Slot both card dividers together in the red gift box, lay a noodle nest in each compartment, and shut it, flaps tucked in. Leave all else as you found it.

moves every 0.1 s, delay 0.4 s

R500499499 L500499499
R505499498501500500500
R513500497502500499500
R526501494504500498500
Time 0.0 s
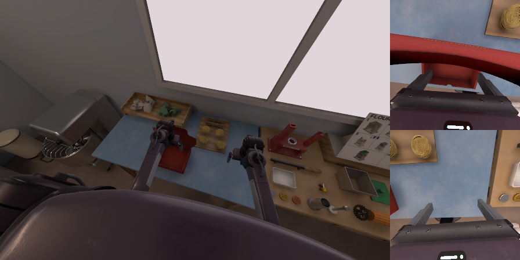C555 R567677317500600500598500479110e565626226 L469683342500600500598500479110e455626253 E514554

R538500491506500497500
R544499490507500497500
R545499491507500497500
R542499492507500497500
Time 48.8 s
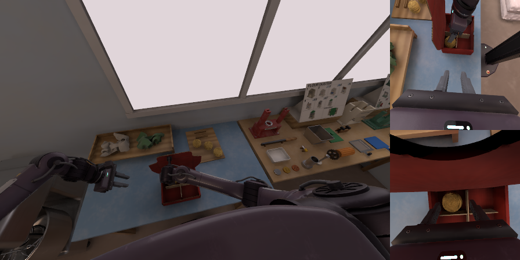C550 R476696319492595529597501524071e562623277 L425663299549587511521500402028e386583221 E484550

R554496505503498504500
R555496506503498505504
R555498510503497505500
R554501516503497504505e537472499
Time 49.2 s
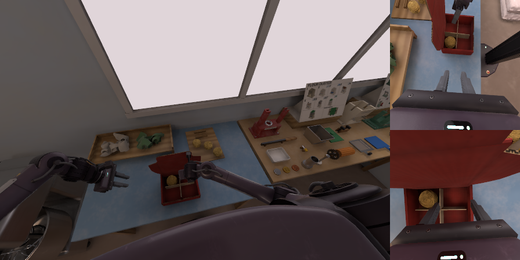C550 R498692321486595529596506527075e583621271 L425663299549587511521500402028e385583221 E484550

R547499527504496503500
R538497536505495503500
R523499545505494501500
R508502552506493499500
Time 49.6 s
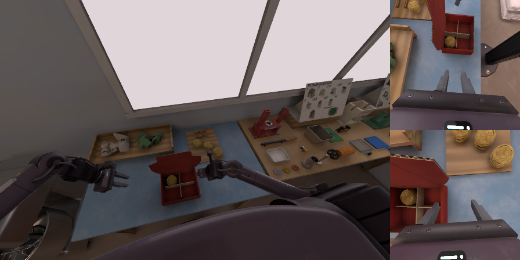C550 R522691326478592533594511531080e605611266 L425663299549587511522500402028e385582221 E484550

R494503554506494499500
R485504552506496499505
R479504549505498498500
R475504546505500498504
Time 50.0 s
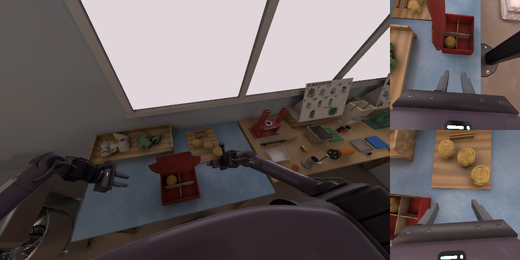C550 R535691344472589537591512540080e612603270 L424663299549587511521500402028e384583221 E484550

R471506544505502498500
R468509541504503498500
R467509538504504498500e449500529
R470509533504504498500e450496526
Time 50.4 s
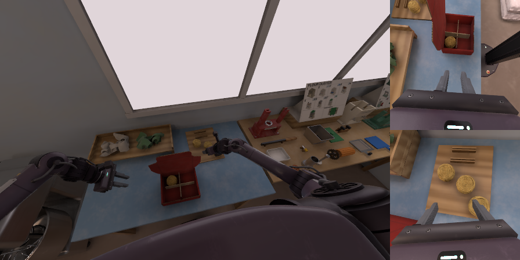C550 R528693367472586543589507546085e599609280 L425663299549587511522500402028e385582220 E484550

R478506523503504499500e458495519
R486503513
R494501505501501500500
R499499500501501500505
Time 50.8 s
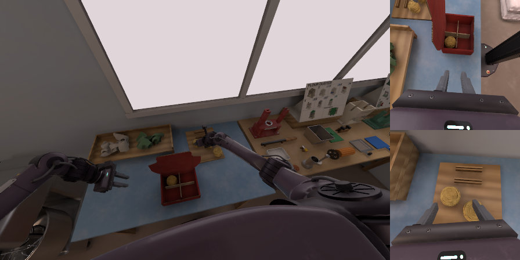C550 R513697385476584549591502542084e578612292 L425663299549587511522500402028e385582220 E484550

R502499498
hold
hold
R500499499500500500497
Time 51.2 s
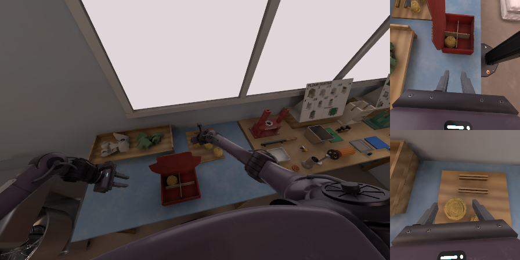C550 R508699390478583551592500539084e566610297 L425663299549587511521500402028e385582220 E484550

hold
R501499499
hold
hold
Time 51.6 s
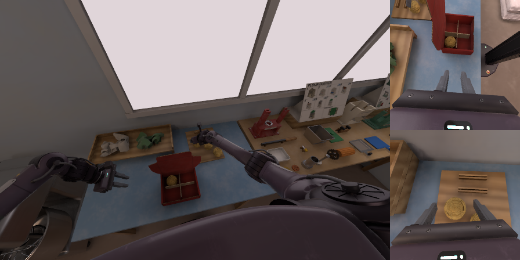C550 R508699390478583552592500539089e566610297 L425663299549587511522500402028e385582220 E484550

R501509498
R501519497
R500520497
R500515498500499500480
R501510498
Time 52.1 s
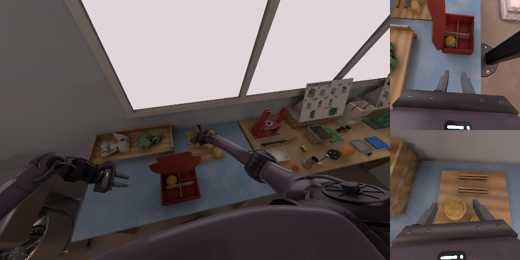C550 R507699390478583552592500539086e566610297 L425663299549587511521500402028e385582220 E484550

R501504498
R501501498
hold
hold
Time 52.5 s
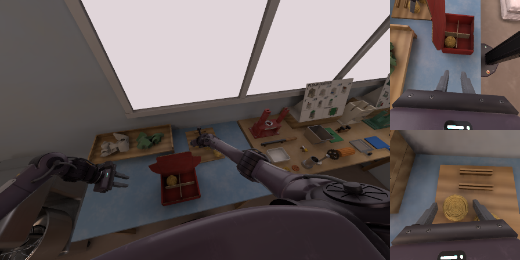C550 R507708390478583551592500540086e558610298 L425663299549587511522500402028e385582220 E484550

R502498498500500500497
hold
R502497498501501500496
R501491498501501500509
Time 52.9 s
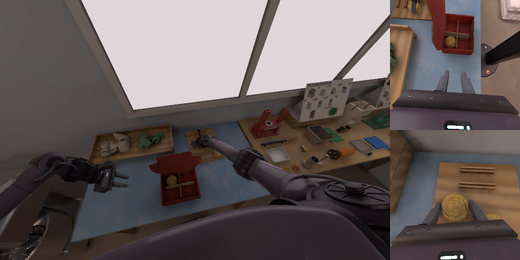C550 R507709390478583551592500540067e555609299 L425663299549587511521500402028e385582220 E484550

R501484498500500500490
R502476498
R504471496
R512471486500500501509
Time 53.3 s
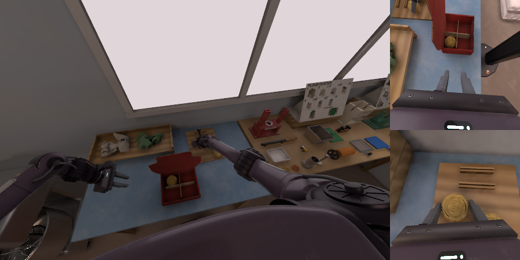C550 R507709390478583552592499539066e556609298 L425663299549587511521500402028e385582220 E484550

R522475475500501501500
R530485465500501500514e547502477
R533494460500501500500e544499476
R533500456500502500486e541497473
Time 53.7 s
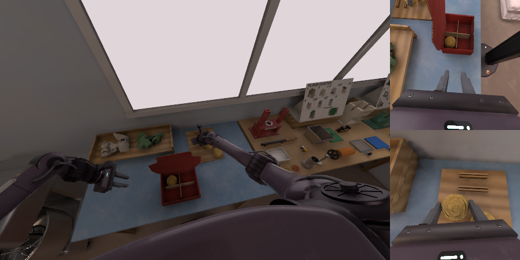C550 R508698388478583552592500539066e567611296 L425663299549587511521500402028e385582220 E484550

R531501454500502500500
R526501452500503500500
R522501450500504500500
R517501447500504500500
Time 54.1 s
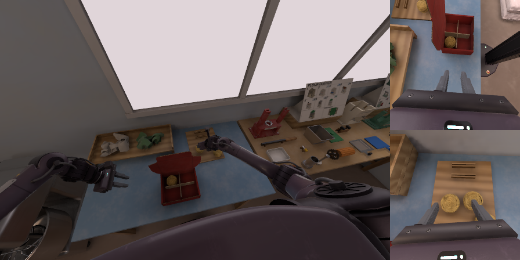C550 R521692373479583552593500537080e588612286 L425663299549587511521500402028e384582220 E484550

R511501446500504500500
R496502448500504500500e511496485
R481502454500505500500
R465503466500504500500
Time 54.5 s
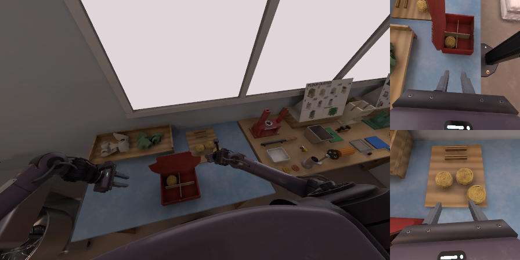C550 R532693352482583553594500533065e605609274 L425663299549587511521500402028e385582220 E484550

R453503477500503500500
R448504486
R447504491500501500500
R450502495
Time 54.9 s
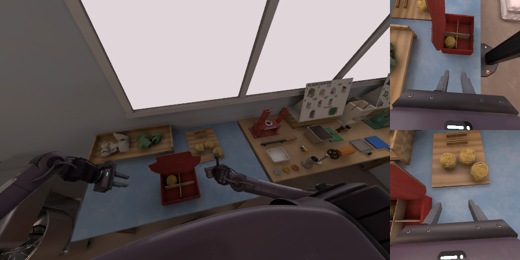C550 R528693331485583554596500527065e610607266 L424663299549587511521500402028e384583221 E484550

R454500496501501500500e459513513
R466500497e468508511
R480499499e480505506
R492499499
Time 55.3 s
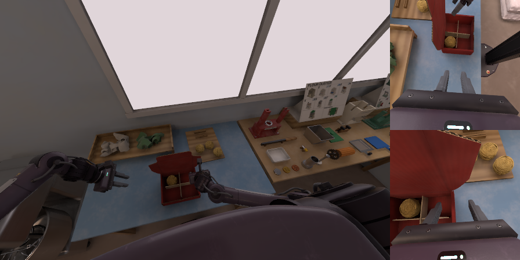C550 R506695325487583554597500524065e595618267 L425663299549587511521500402028e385583221 E484550

hold
hold
hold
hold
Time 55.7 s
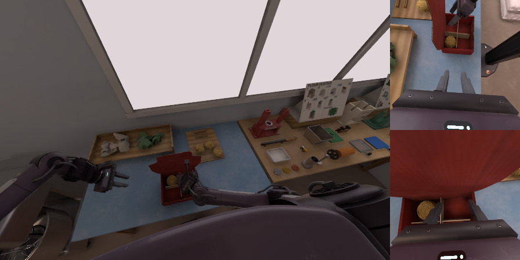C550 R493695324487583555597499523065e581622271 L425663299549587511521500402028e385582221 E484550

R511499499499502502505
R523499499497505503504
R537500499496507505500 L502499499
R548501499496509507507
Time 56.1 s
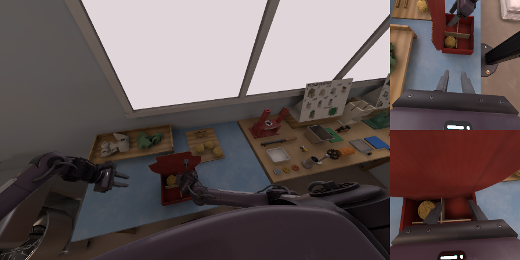C550 R492695324487583555597500523065e580622271 L425663299549587511521500402028e385583221 E484550

R553501501495511507500e535488475
R552501504494511506505e530487477
R549501512494512506500e521490479
R545501520494512505500
